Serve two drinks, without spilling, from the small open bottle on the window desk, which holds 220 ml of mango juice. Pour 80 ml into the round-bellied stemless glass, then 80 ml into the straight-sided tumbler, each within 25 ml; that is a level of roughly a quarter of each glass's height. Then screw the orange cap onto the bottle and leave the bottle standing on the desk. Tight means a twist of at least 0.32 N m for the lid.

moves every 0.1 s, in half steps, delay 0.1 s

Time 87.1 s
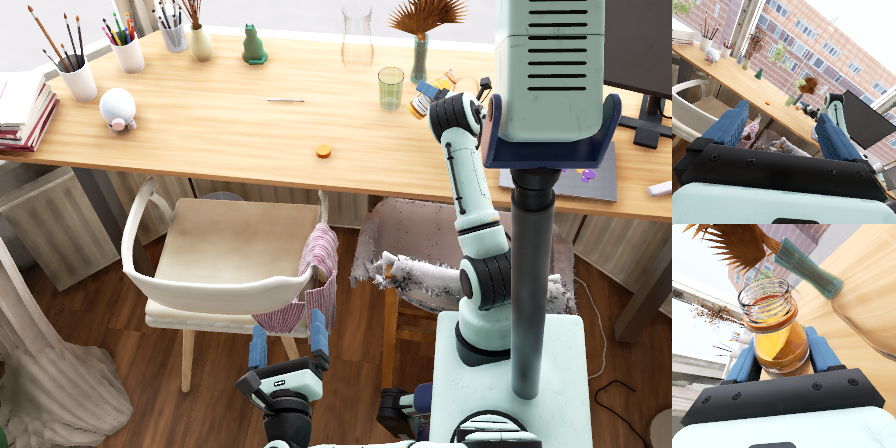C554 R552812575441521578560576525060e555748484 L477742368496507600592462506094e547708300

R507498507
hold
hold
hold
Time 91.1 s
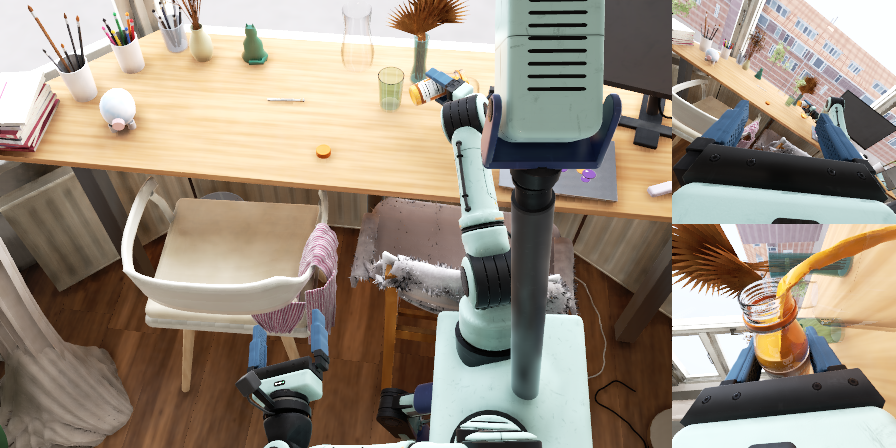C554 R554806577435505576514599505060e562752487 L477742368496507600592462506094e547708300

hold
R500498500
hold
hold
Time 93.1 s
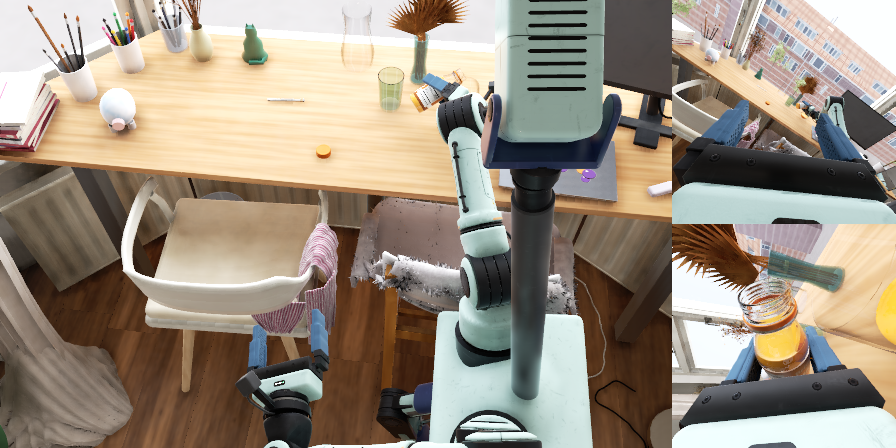C554 R554810577437514577538592514060e559752486 L477742368496507600592462506094e547708300

hold
hold
hold
hold
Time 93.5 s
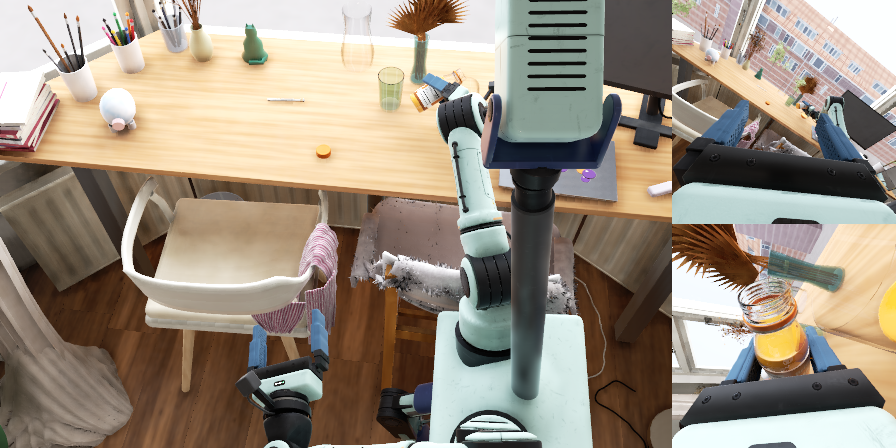C554 R554810577437514577538592514060e559752486 L477742368496507600592462506094e547708300

R488494490500496500500
R472492480500492498500
R450490470502486498500
R433490467502482498500
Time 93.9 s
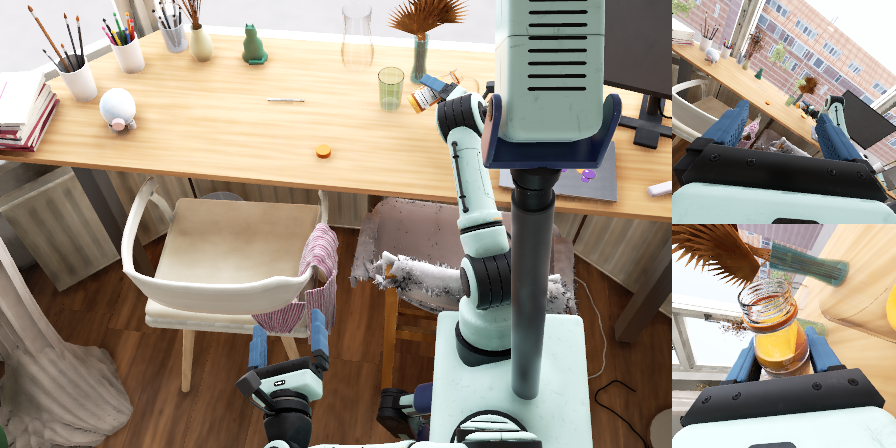C554 R551809575435514575538591515060e559750485 L477742368496507600592462506094e547708300

R413490468500478500500
R400492475500476500500
R393494482500476500500e466498494
R393496492500478502500
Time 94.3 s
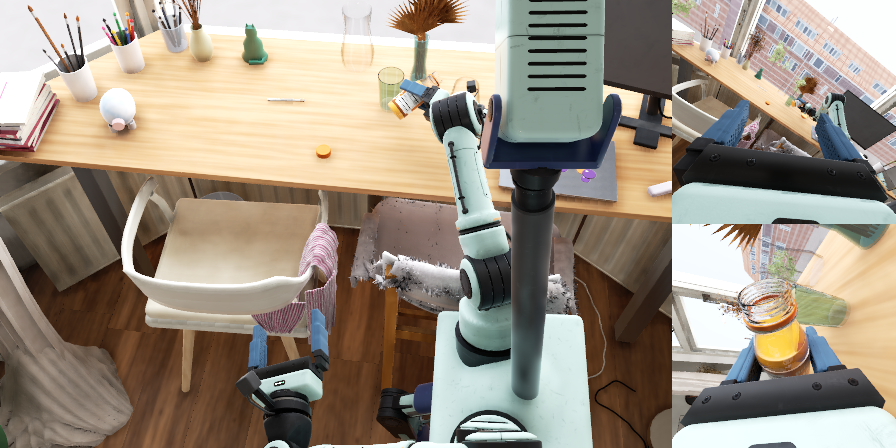C554 R536808570426514566536591521060e555747483 L477742368496507600592462506094e547708300

R393500502498478502500
R395502514496476503500
R407504526496476503500
R421504534497478505500
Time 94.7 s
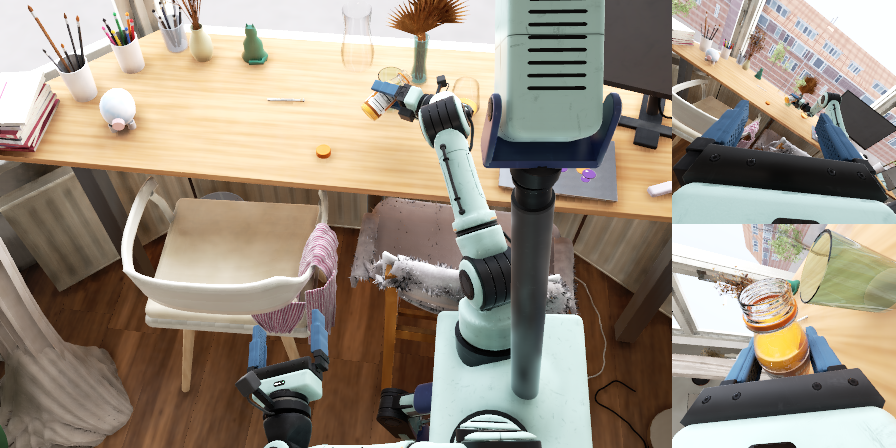C554 R517808570417514554532592525060e550750484 L477742368496507600592462506094e547708300

R445506536497482505500
R465504534497486505500
R486502523498492502500
hold
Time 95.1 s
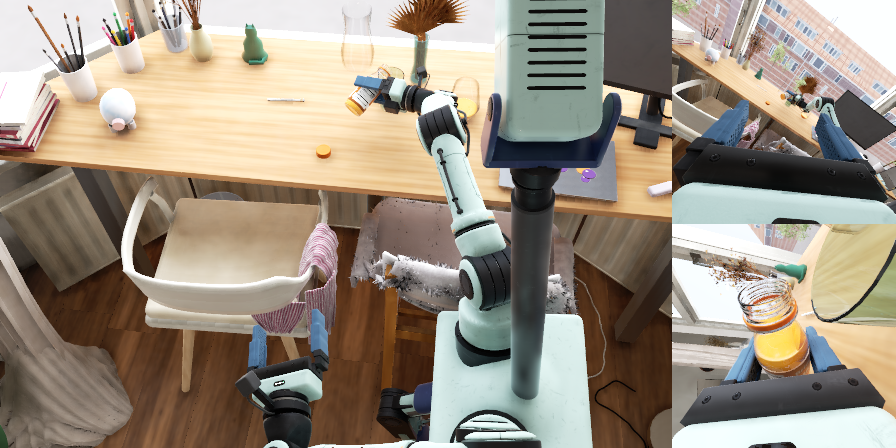C554 R507809576411513544527593526060e550760487 L477742368496507600592462506094e547708300

R500498502
hold
hold
hold
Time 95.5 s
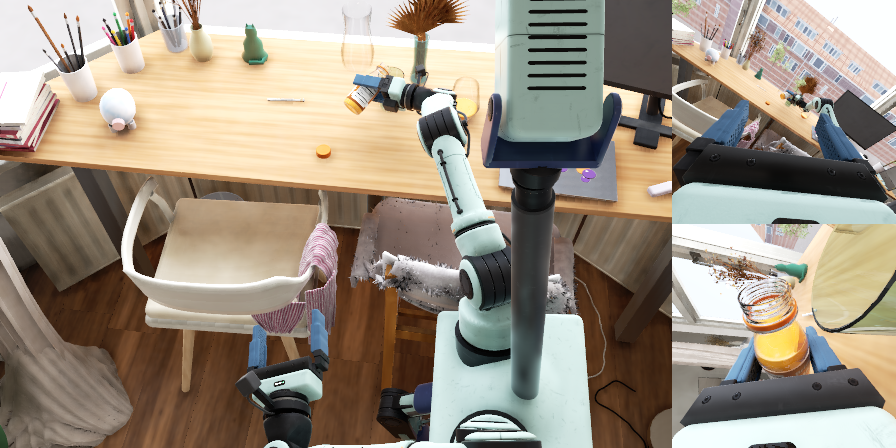C554 R507809577411513544526593526060e550762488 L477742368496507600592462506094e547708300

hold
hold
hold
hold
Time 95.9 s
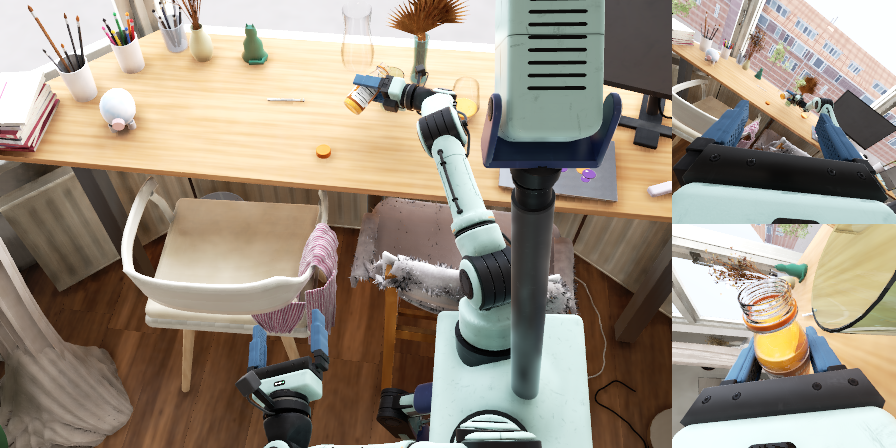C554 R507809577411513544526593526060e550762488 L477742368496507600592462506094e547708300

hold
R500494500493500507500
R500490500486500515500
R500486500481500520500
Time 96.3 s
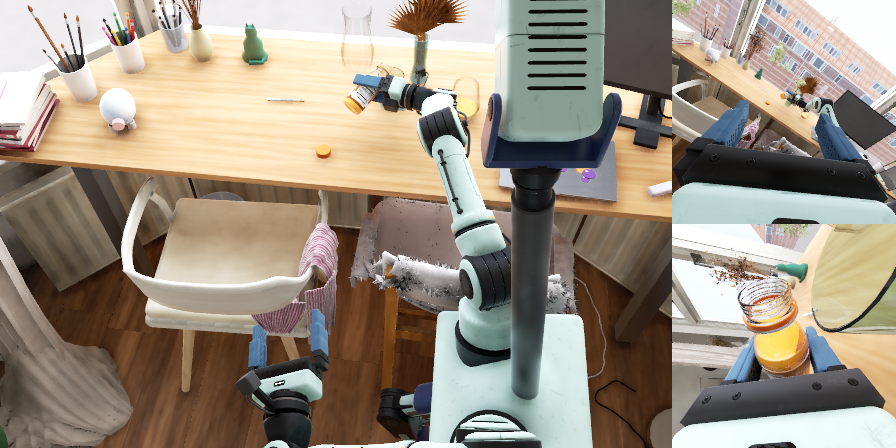C554 R507809577411512544525594524060e550762488 L477742368496507600592462506094e547708300

R500486498481500520500
R498488498484500515500
R500490498490500512500
R500492500492500510500
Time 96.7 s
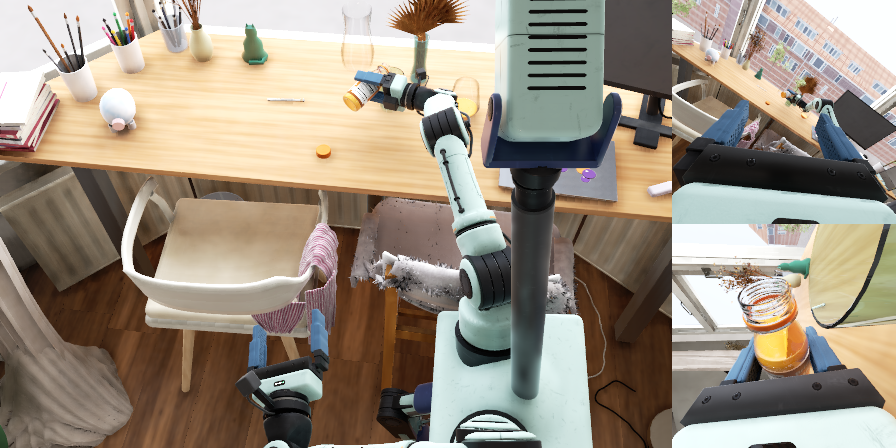C554 R507807577410507543515598514060e552763489 L477742368496507600592462506094e547708300

R500492500492500510500
R500490500492500510500
R500490500492500510500
R502492500493500507500
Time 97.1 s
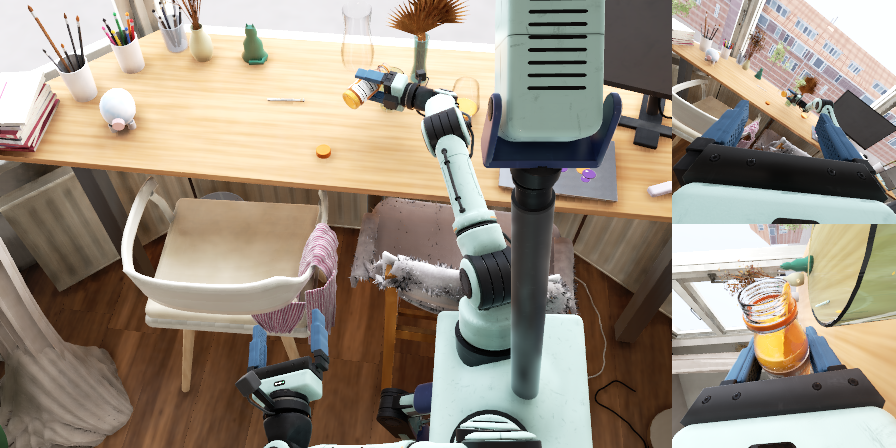C554 R507806577410504542509599509060e552763489 L477742368496507600592462506094e547708300

hold
R500496500496500503500
R500496500496500503500
hold
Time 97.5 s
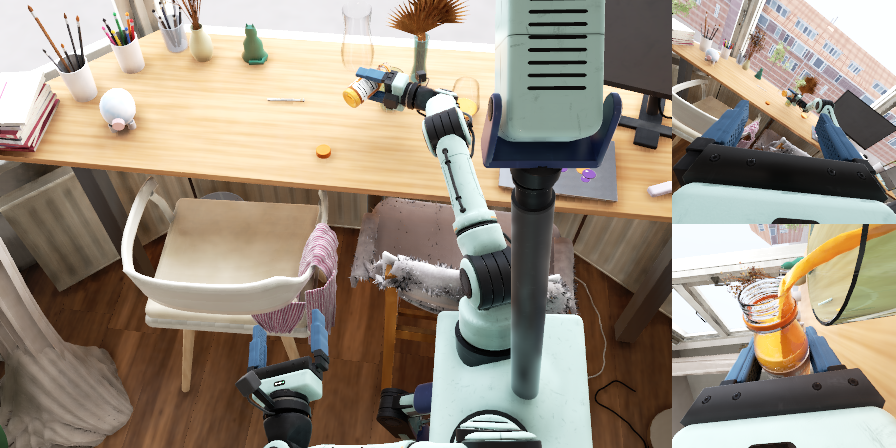C554 R507805577409503542506600506060e553763489 L477742368496507600592462506094e547708300

R500496500498500502500
R500496500499500504500
R500496500497500505500
R502496500
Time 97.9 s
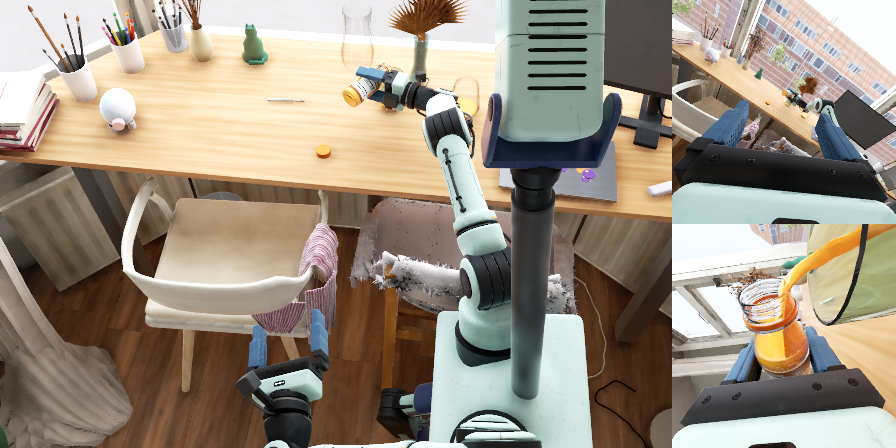C554 R507805577409502542504600505060e553764489 L477742368496507600592462506094e547708300

R502496500496500503500
hold
R500496498496500503500
R500496500496500503500
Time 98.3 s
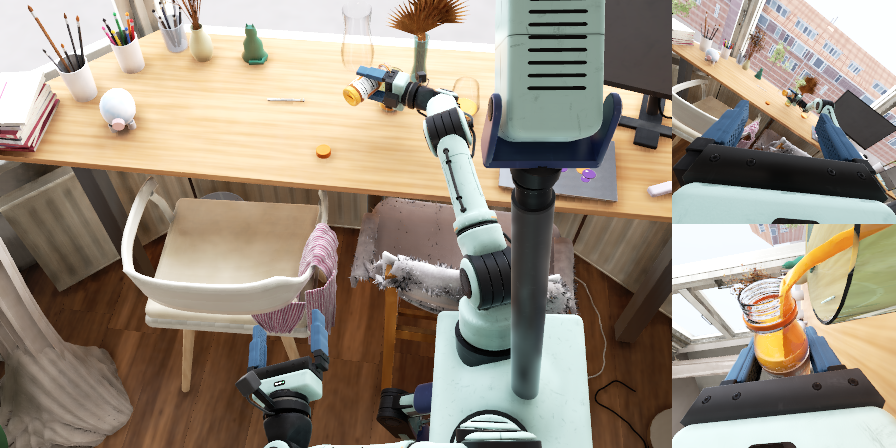C554 R507804577409501542503600503060e553764489 L477742368496507600592462506094e547708300

R500494500
R500496500498500502500
R500496500497500505500
R500496500
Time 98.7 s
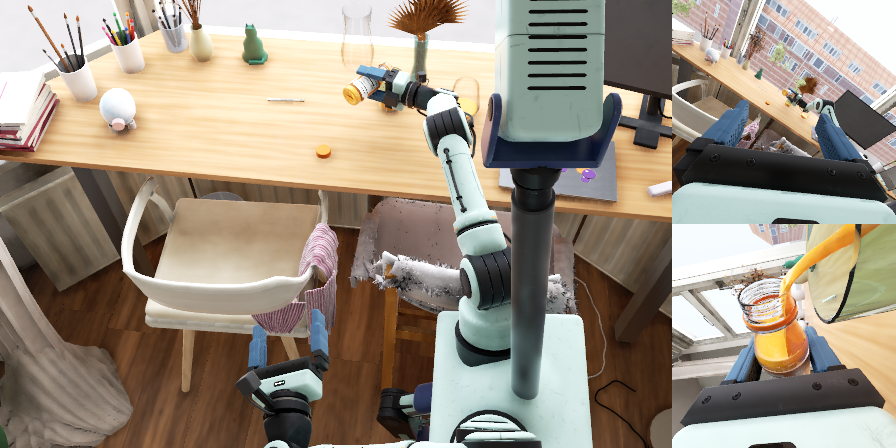C554 R507804577409501542501600501060e554763489 L477742368496507600592462506094e547708300

R500496500496500503500
hold
hold
hold
